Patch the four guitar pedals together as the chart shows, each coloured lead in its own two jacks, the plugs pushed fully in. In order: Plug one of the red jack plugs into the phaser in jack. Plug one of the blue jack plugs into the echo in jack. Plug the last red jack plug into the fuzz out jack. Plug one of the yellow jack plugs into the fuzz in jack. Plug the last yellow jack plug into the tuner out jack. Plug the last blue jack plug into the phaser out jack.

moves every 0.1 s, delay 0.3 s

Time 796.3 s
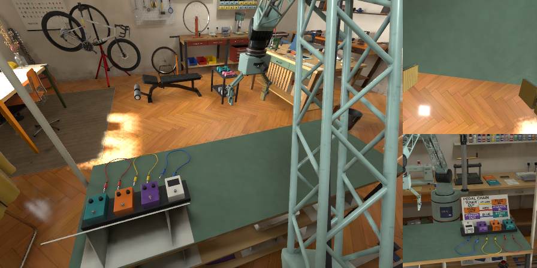C538 R561608458500600500404500472176e553471353

hold
B500500503
B500498511
B500496522
B500494534
B500493544
B500492554
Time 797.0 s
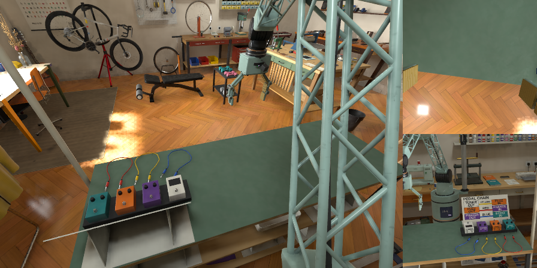C538 R561608458500600500404500472176e553471353

B499490563
B498488570
B498487576
B497487580
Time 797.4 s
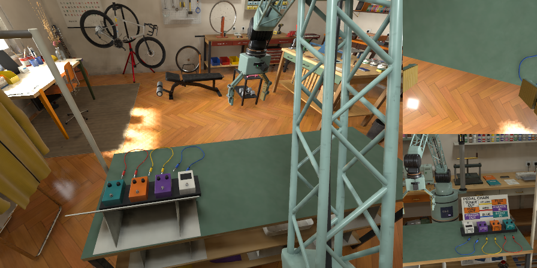C538 R561608458500600500404500472176e553471353

B496487582
B495486583
B495486583
B494487582
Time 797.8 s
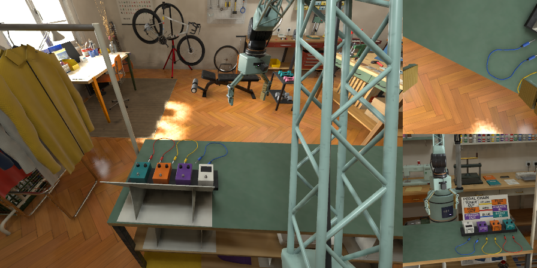C538 R561608459501600499404501472176e552471354

B493489577
B493490572
B494491565
B494493557
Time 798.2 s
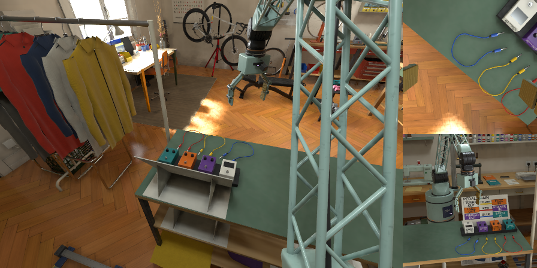C538 R561608458501600499404501472176e552471353

B495495547
B496496537
B497497526
B498498515
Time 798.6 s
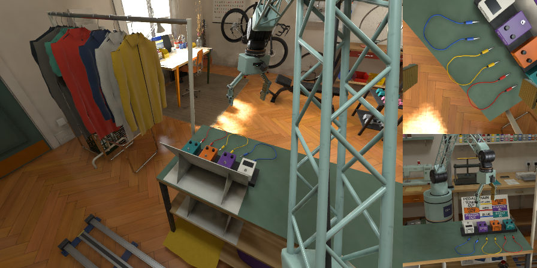C538 R561608458501600500404501472176e552471353

hold
hold
hold
hold
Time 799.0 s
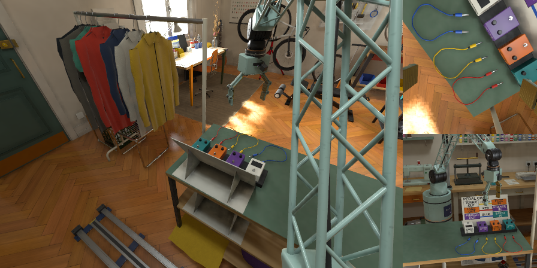C538 R561608458501600500404501472176e552471353

hold
R500504501500485500500
R500508502501470500500
R500511503501462501500
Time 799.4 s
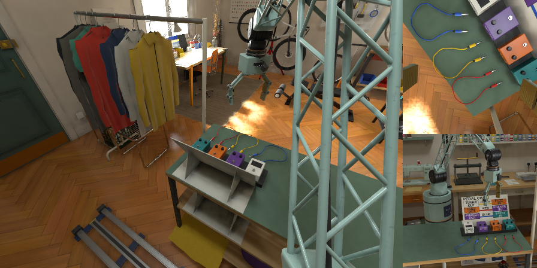C538 R561608458500600500404500472176e553471353

R500511502501462501500
R500511502502463502500
R499511502502463502500
R500509502502463503500
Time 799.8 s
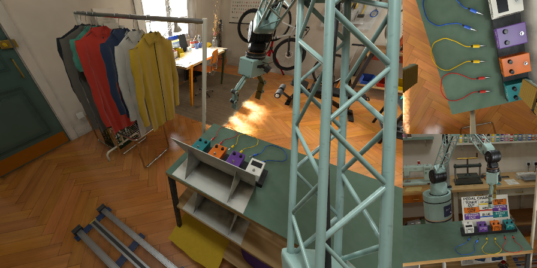C538 R561612459499600501428500430176e553472355

R499510502502463504500
R500510502501464505500
R500510502500465506500
R500511503499464507500
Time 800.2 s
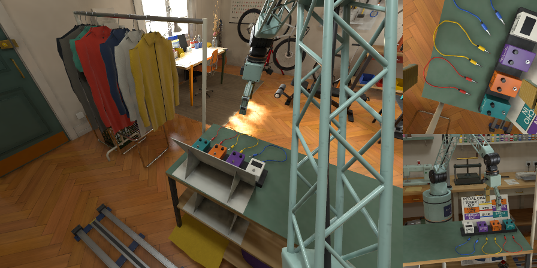C538 R561616460495600501475500403176e555474357

R500511502499463507500
R499510502498463507500
R499511502497463507500
R500511502495464508500
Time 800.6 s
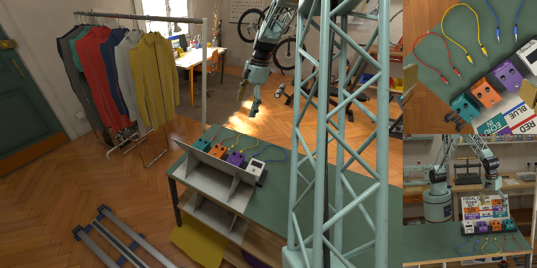C538 R561620461487599496528499404176e559479362

R500511501494465507500
R500508501495477505500
hold
hold
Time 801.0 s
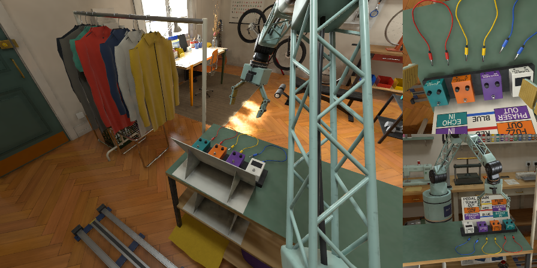C538 R561624462483597482573500431176e561489373

hold
hold
R500500500500500500500
R497502502501500499460
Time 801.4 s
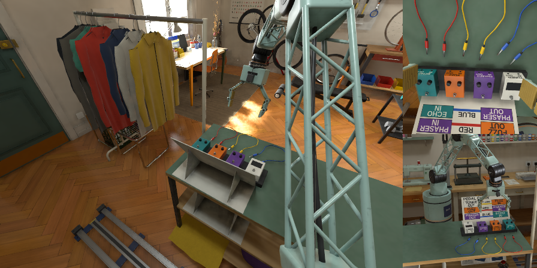C538 R561625462482596478578500437176e561492375

R491508505502500499460
R482514508502500498460
R475521511503500497460
R468525515505500496460
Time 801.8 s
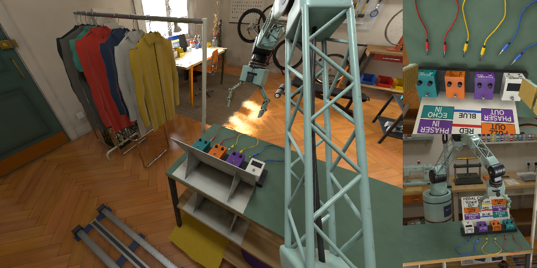C538 R559627463483596479578500437163e560492376

R464528517506500495460
R462530518507501495460
R460532519507501495460
R461533518508501495460
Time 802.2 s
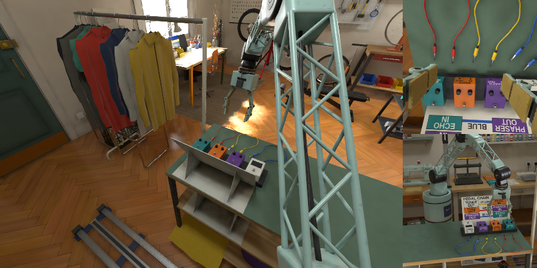C538 R547636469488598484578499437106e552496380

R462534518508501496460
R465537516508500496462
R470541515508500496500
R477543511507500496500
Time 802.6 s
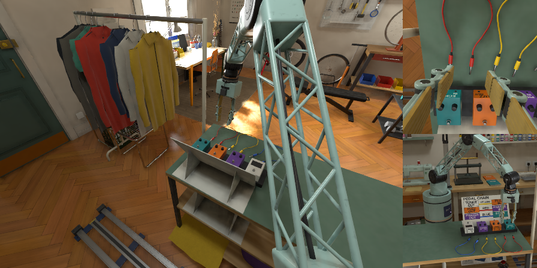C538 R531650476495599491577499436048e540502385

R487541506
R494535503
R498527501
R500517500
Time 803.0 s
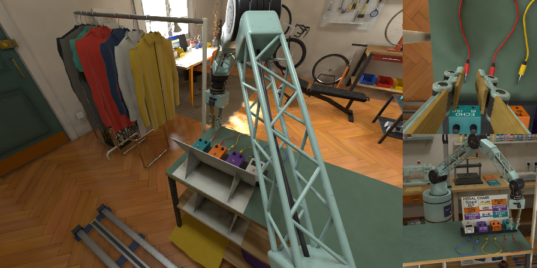C538 R522667481500600498577498436024e531510390

hold
hold
R500499500501501500500
hold
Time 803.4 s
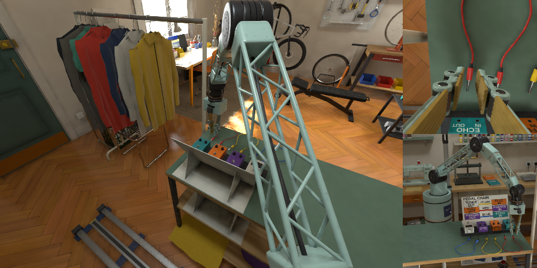C538 R521676481500600499577499436024e530514393

hold
R500507499
R500515499
R500521499
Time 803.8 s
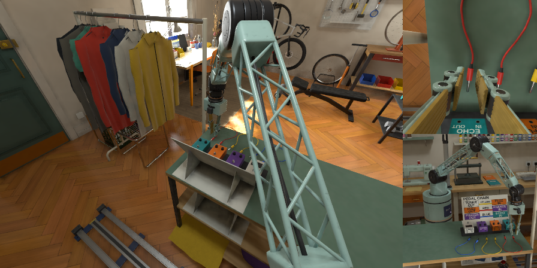C538 R521675481500600500576500436024e530514392

R500520499
R499516499
R500513500
R500506500
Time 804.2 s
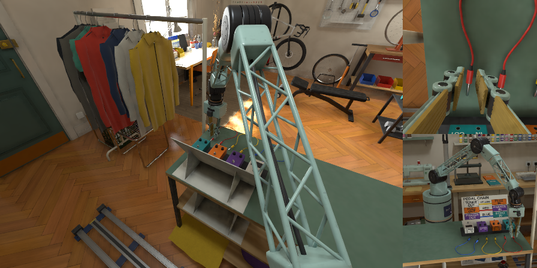C538 R521682481500600500576500435024e530518395

hold
hold
R500500500500500500476
hold
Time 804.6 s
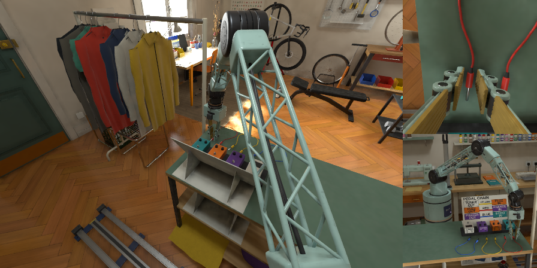C538 R521686481500600500576500435024e530520396

hold
hold
hold
hold
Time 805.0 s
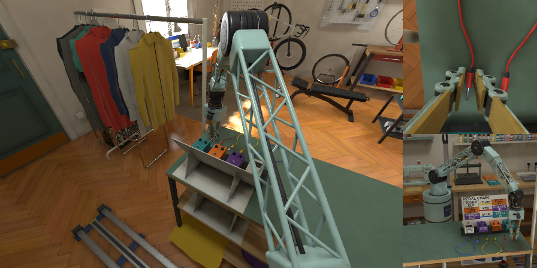C538 R521686481500600500576500435012e530520396

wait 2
R502491498
R505481496
R512472491500499500500
R520473485500498500500
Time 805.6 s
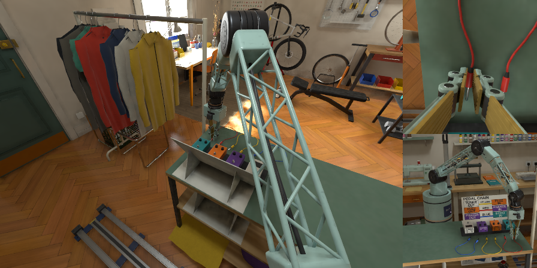C538 R521685480500600500576500436011e530519395

R531482476499497500500
R539493469499496500500
R543502466498496500500
R543502465498496500500
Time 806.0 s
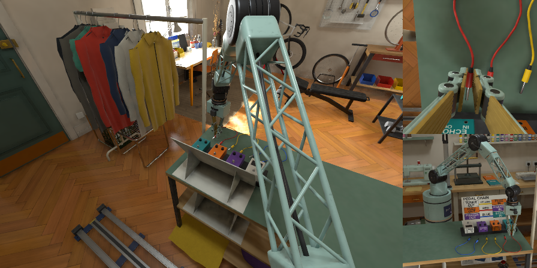C538 R529675474500600501578501437011e535508389

R543502465498496499500
R543502465499496499500
R542502465499496499500
R541501467498497499500
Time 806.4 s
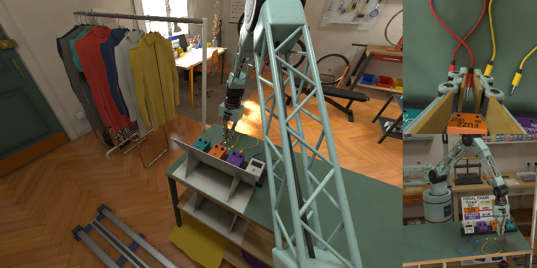C538 R547675460499600501582501442011e546500383

R536501470498498499500
R528502474
R516503479
R505503485
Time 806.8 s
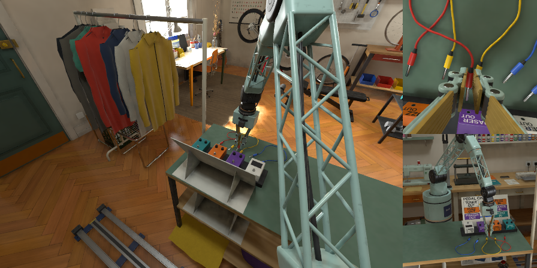C538 R563676446499600501584502446011e557495378

R499503492
R499501497
hold
R500500500
